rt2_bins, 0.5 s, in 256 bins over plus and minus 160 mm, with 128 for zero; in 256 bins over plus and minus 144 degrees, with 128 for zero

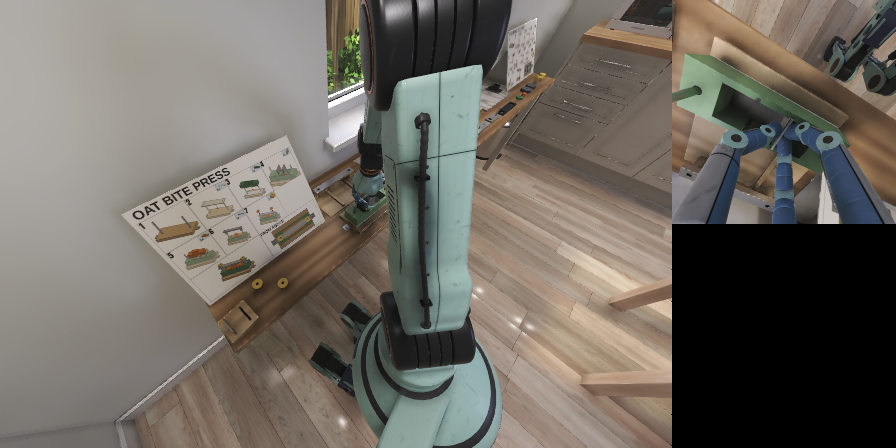R 242 -314 62, 1 -7 -100, 20 98 -6, 1, tips 0 -11 147, 7 4 146, -6 4 146. Base. Camera 27 151 628, 35 -48 -81, -81 -59 0

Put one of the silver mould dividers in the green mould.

0 128 129 144 128 128 128 219 128 113 131 138 137 130 118 138 131 128 128 128
